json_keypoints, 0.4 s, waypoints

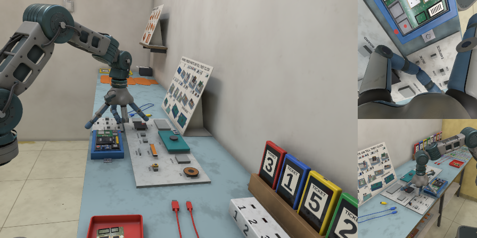R 582 48 22, 3 0 -100, 6 100 0, 1, tips 0 -10 128, 122 0 140, 0 10 128, -121 0 141. Camera 178 -834 389, 60 74 -31, 80 -60 11
{"arm": {"points": [578.6, 48.3, 141.8, 581.5, 37.4, 21.9, 582.7, 58.4, 21.9], "thumb": [0.0, -10.1, 127.5], "index": [121.7, 0.0, 140.3], "middle": [0.0, 9.9, 127.6], "ring": [-121.4, 0.0, 140.6]}}

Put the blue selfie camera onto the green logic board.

{"arm": {"points": [573.2, 44.0, 150.6, 575.7, 33.5, 30.7, 577.2, 53.5, 30.7], "thumb": [0.0, -9.6, 126.9], "index": [121.7, 0.0, 140.5], "middle": [0.0, 9.2, 127.0], "ring": [-121.1, 0.0, 140.9]}}
